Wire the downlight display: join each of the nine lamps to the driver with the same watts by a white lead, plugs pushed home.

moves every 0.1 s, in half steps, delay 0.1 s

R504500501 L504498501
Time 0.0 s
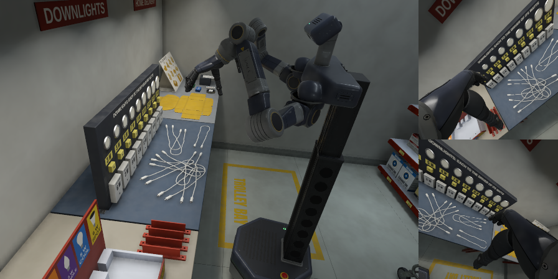C531 R534594580500600500403500525096t515488623i521606624m504606625r487607622l472604602e580586635 L504589479500600500597500475096t515512623i521394624m504394625r487393622l472396602e552593423

Lm500502500
Li498500500m500519499r500511501l500502501
R502498500 Li496500500m500544485r500542494l502524507
Li495500500m501554462r502563467l506554496
L502500500m502540457r503549448l507560468
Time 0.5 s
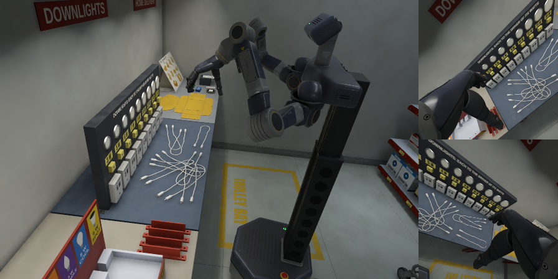C531 R534594580500600500403500525096t515488623i521606624m504606625r487607622l472604602e580586635 L504589479500600500597500475085t515512623i518395624m504429616r487425619l473412608e551593423

Li498500500m502516470l505537455
Lm501504488r501503481l501510466
Lm500501494l500500486
Lm500500496r500500495l500499494
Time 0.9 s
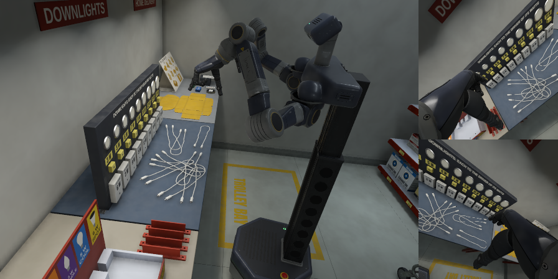C531 R534594580500600500403500525096t515488623i521606624m504606625r487607622l472604602e580586635 L504589479500600500597500475072t515512623i515395624m506456578r490460571l479462564e552593423

Rm500498500 Lm500500497
Ri498500500m500481499r500489501l500498501
Ri496500500m500456485r500458494l502476507
Ri495500500m502446462r502437467l506446496
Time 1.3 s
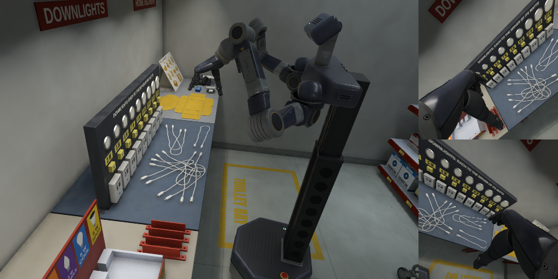C531 R534594580500600500403500525096t515488623i520606624m504593625r487598622l472602604e580586635 L504589479500600500597500475072t515512623i515394624m506456575r490460566l479461560e552593423

Rm502460457r503451448l507440468
Ri498500500m502484470l505463455
Rl501490466
Rm500499494l500500486
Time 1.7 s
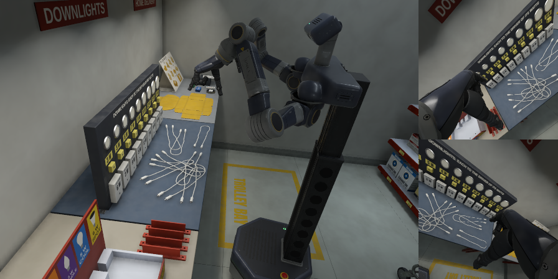C531 R534594580500600500403500525072t515488623i516605624m506544580r490540572l479537570e580586635 L504589479500600500597500475072t515512623i515394624m506457575r490460566l479461560e552593423

Rm500500496r500501495l500501494
R502506502m500500497 L502504502
R502518502e500520502 L504518501e498518502
R504532501r500500499e500534500 L504532501e498534502
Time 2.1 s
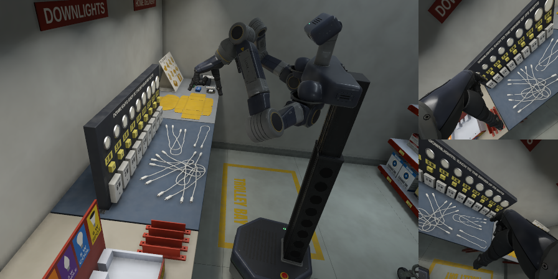C531 R533595580500600500403500525072t515488623i515606624m506544575r490541567l479539560e580587635 L504590479500600500597500475072t515512623i515394624m506457575r490460566l479461560e552595423

R504536501e500540498 L502534500e498538502
R502526500e500530498 L502526500e498528502
R502512500
L504500501
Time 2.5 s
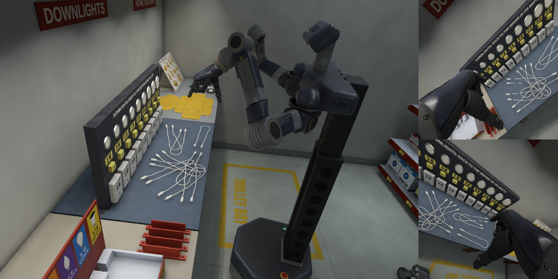C531 R533602580500600500403500525072t515488623i515606624m506544575r490541566l479539560e581593635 L504597479500600500597500475072t515512623i515394624m506457575r490460566l479461560e552601423

hold
R504500501
hold
R503500504t500504501i500496501 L502502502t500496501i500504501
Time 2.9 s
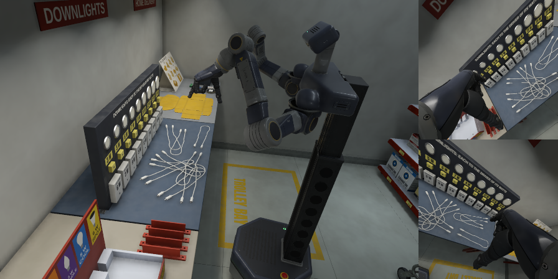C531 R534602580500600500403500525072t515488623i515606624m506544575r490541566l479539560e581593635 L504596479500600500597500475072t515512623i515394624m506457575r490460566l479461560e552601423

R510506511498504498500t500512501i500489501e514500512 L506510511t500488502i500511502e503498495
R518514524495506495500i500488501e523506521 L512520523502500500500t500489501i500508501e505498495
R529528544493512491500t500511499i500487494e540518536 L518536538506500497500t500495500i500506500e511498492
R540540563488518488500t500510494i500487487e558528546 L522552553507500495500t500497500i500504500e513496490
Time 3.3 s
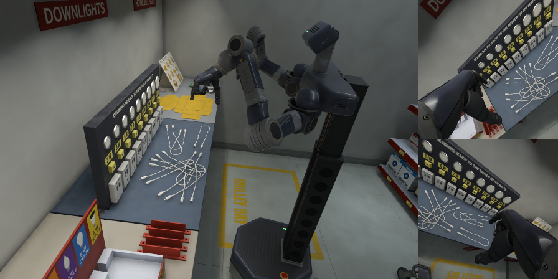C531 R536604583503600498404503529054t515499624i515593625m506544575r490541566l479539560e586595640 L505600482501600501597499475056t515501625i515404625m506457575r490460566l479461560e553601422

R546546574486520486500t500513486i500487483e575534551 L524562565507498495500t500499500i500502500e509492493
R548548578484522486500t501511484i501489489e586534549 L527568571507498495500t500484501i500515501m500500498r500499498l500500499e500498500
R550550577484524486500t501510488i501490495e604522547 L527572571507500495500t500498500i500502500m500500499r500499500l501500500e485514510
R550552577484524486500t501512494i501490499e621508538 L527572569509500495500t500488500i500513500m500500499r500500499l500500499e473528520
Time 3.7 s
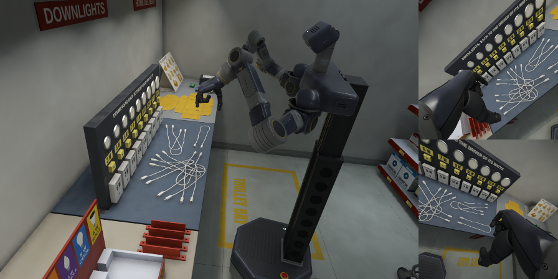C531 R546615599511598485411517542030t516515610i516575608m506544575r490541566l479539560e605601651 L511614497505600506597496476043t515493625i515414626m506456574r490460565l479461559e553601421

R548552578482524487500i501495500e630498527 L527570569509498493500t500505499i500494499m500500501r500500501l500500501e469526525
R550550577482524487500t501509500i501495500e630496515 L527570569507498493500
R550550577482524489500t500499500i501497499m500500499e624492501 L527570569507498495500
R550550577482524489500t500506498i502488495m500500497r500500498l500501498e598512495 L527572569509500495500t500503500
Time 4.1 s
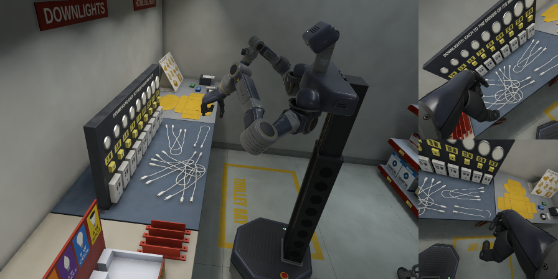C531 R556626615517594469422532554014t517526606i518567608m506544574r490541566l479539560e633601654 L516630512510599512597493476047t515495625i515410625m506457574r490460566l479461560e546606427

R548550578482526491500t500501500i500499500m500499500r500499500l501500500e580540494 L527572569509500495500l500500499e462552544
R548550574480526491500t500502501m500500501e568552492 L526570567507498495500
R545548572483524493500t501503499i500499500m500500501r499500500l501500500e559544489 L524570567507498495500
R542544564485522492500t500501500i499501501m500500501r500501500l499500500 L527570569509498495500
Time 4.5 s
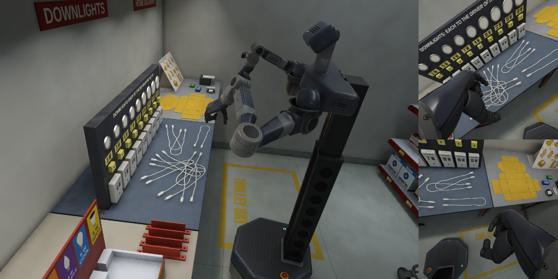C531 R567637631516586452436546562011t517528606i518564607m506543574r490540566l479539560e650610652 L522646528514597518597490476049t515497625i515409625m506456574r490460566l478461559e539616437

R533532545489516494500l499500500 L526572567509498495500
R521518529493510497500 L524570567507498495500
R510508513498506498500i500501500l501500500 L524572567507498495500
L526570565509498495500e488542552
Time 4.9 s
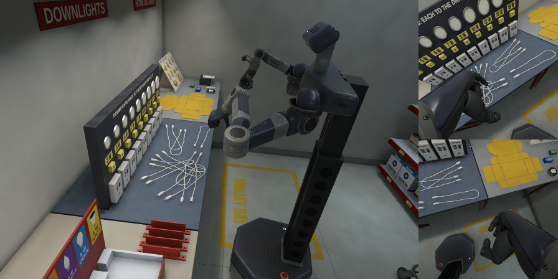C531 R572643640513582444445553564009t517529606i518565608m506543575r490541566l478539559e655615650 L527662544519595523596487477049t515497625i515409625m506456574r490460566l478461559e534626450

L526570565509498495500e492540554
L526570567507498495500e495546557
L526572567507498495500e499548559
L526570565509498495500e505546556
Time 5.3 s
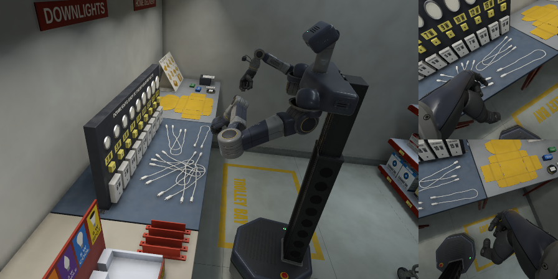C531 R572643640513582444445553565010t517529606i518565608m506543575r490541566l479539559e654615650 L533678559523593529596484477049t515497625i515409625m506456574r490460566l478461559e533636462

L524564561510498497500e508542551
L521558556508498497500e510538549
L516544540506498497500e510528537
L512528524504498497500
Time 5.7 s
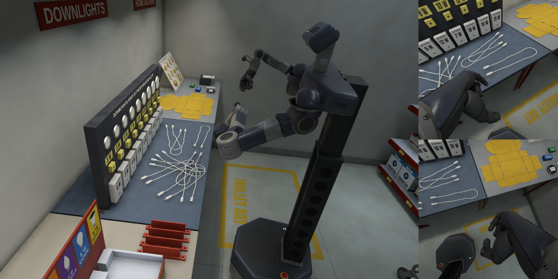C531 R572643640513582444445553565010t517529606i518565608m506543575r490541566l479539559e654614650 L538691572525590534596481478049t515497625i515409625m506456574r490460566l478461559e535644472

L505512509
hold
hold
hold
hold
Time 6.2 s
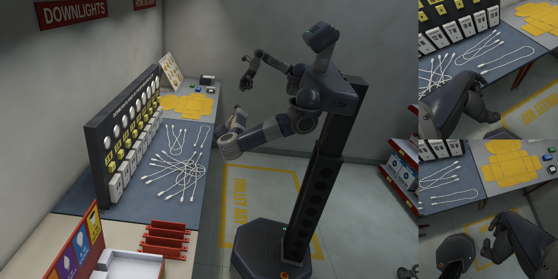C531 R572643640513582444445553565010t517529606i518565608m506543575r490541566l479539559e654614650 L539694575526590535596481478049t515497625i515409625m506456574r490460566l478461559e535645473

hold
R503496495 L501496496
hold
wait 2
B502498501
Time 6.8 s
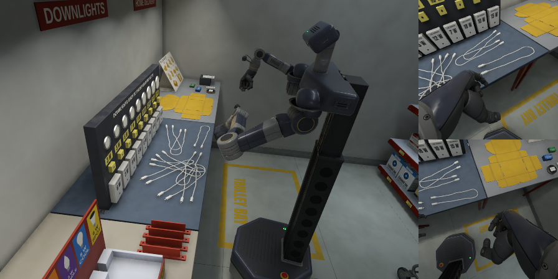C531 R573643640513582444445553565010t517529606i518565608m506543575r490541566l479539559e655614650 L539694575526590535596481478049t515497625i515409625m506456574r490460566l478461559e535645473

B507493503
B515485506
B523477509
B530470512
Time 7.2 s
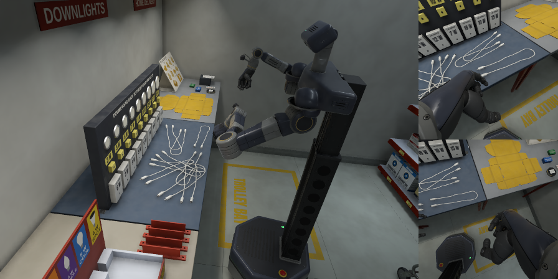C531 R567642645514582445444553564010t517529606i518565608m506543575r490541566l479539559e648614658 L534693579525590536596481480049t515497625i515409625m506456574r490460566l478461559e532645479

B536464515
B541459517
B544456518
B546454519
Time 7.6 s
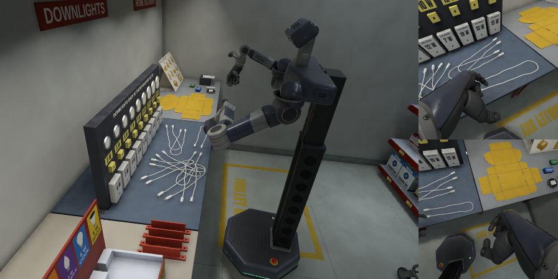C531 R548643664517582445441553561010t517529606i518565608m506543575r490541566l479539559e629614679 L518694596524590537597481485049t515497625i515409625m506456574r490460566l478461559e522645495

B546454520
B546455519
B544457518
B540460517
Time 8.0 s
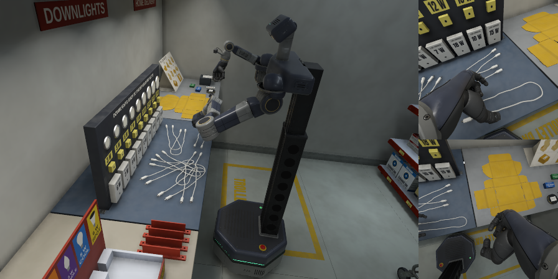C531 R525643683520582446438553557010t517529606i518565608m506543575r490541566l479539559e605614703 L500694614521590538598481490049t515497625i515409625m506456574r490460566l478461559e509645512

B535465515
B529470512
B522477509
B515485507
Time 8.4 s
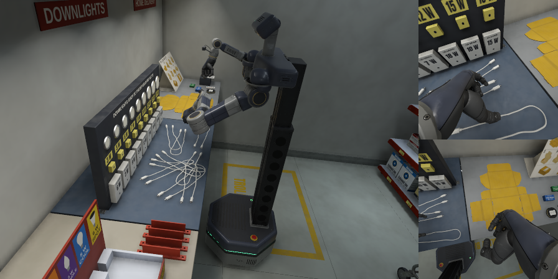C531 R509643695522582447436553555010t517529606i518565608m506543575r490541566l479539559e589614718 L487694625520590539598481494049t515497625i515409625m506456574r490460566l478461559e500645523

B507493503
hold
hold
hold
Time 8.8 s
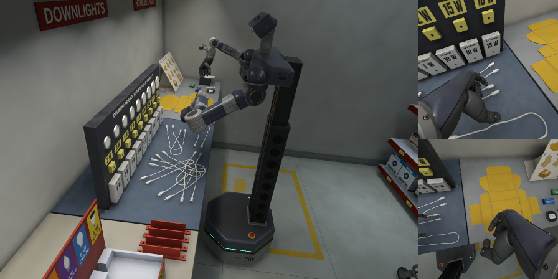C531 R508643695522582447435553555010t517529606i518565608m506543575r490541566l479539559e587614719 L486693625520590539598481495049t515497625i515409625m506456574r490460566l478461559e499645525

L500500502
hold
hold
hold
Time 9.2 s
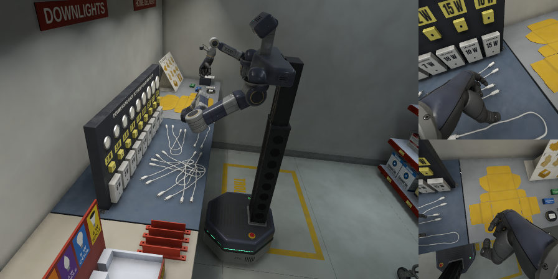C531 R508643696523582447435553555010t517529606i518565608m506543575r490541566l479539559e587614719 L485694626520590539598481495049t515497625i515409625m506456574r490460566l478461559e499645525

hold
hold
L502508498
L500522500
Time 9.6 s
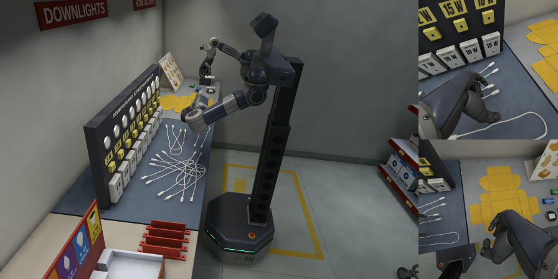C531 R508643696522582447435553555010t517529606i518565608m506543575r490541566l479539559e587614719 L485694626520590539598481495049t515497625i515409625m506456574r490460566l478461559e499645525

L500536502
L502542502
L502538500e508514502
L502526500e504508502
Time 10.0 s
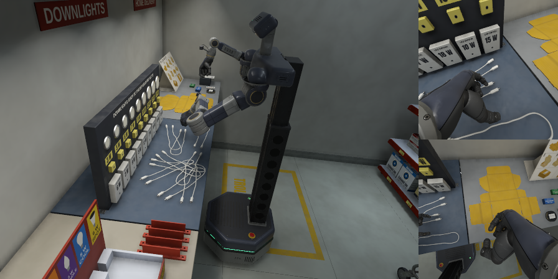C531 R508643696522582447435553555010t517529606i518565608m506543575r490541566l479539559e587614719 L485703626520590539598481494049t515497625i515409625m506456574r490460566l478461559e501649526

L500512500e502504502
Le500502500
hold
hold
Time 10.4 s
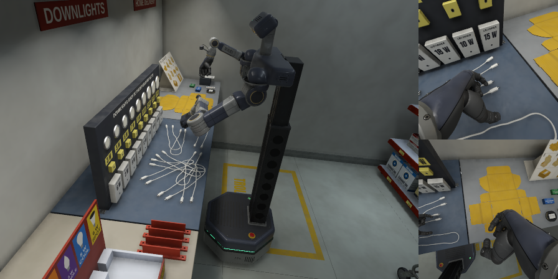C531 R508643696522582447435553555010t517529606i518565608m506543575r490541566l479539559e587614719 L485704627520590539598481494049t515497625i515409625m506456574r490460566l478461559e501649526

L502506508
L502516518
L504526518
L504530512502500500500
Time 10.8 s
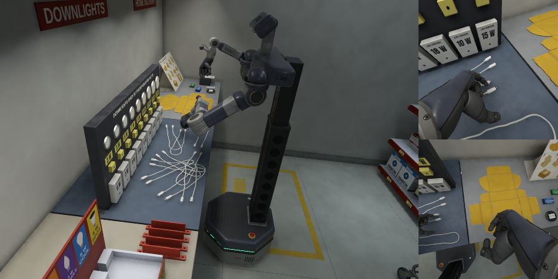C531 R508643696522582447435553555010t517529606i518565608m506543575r490541566l479539559e587614719 L485708630520590539598481495049t515497625i515409625m506456574r490460566l478461559e501651529

L502526504e504508508
L504518498
L510508498
L518502498
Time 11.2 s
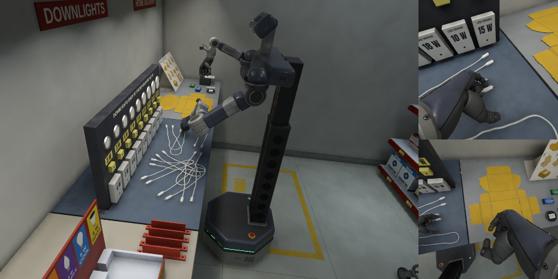C531 R508643696522582447435553555010t517529606i518565608m506543575r490541566l479539559e587614719 L486712631520589540598481494049t515497625i515409625m506456574r490460566l478461559e502653530

L528498498
L534496499
L524482498
L506468496500500502500e492486498
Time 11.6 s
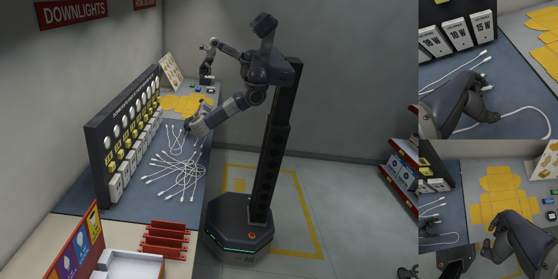C531 R508643696522582447435553555010t517529606i518565608m506543575r490541566l479539559e587614719 L492711631520590540598481494050t515497625i515409625m506456574r490460566l478461559e504654530

L474474488504498508500e492482486
L448488477506498514500e498490472
L430500471508500518500e505496464
L429504469508500518500e509500464
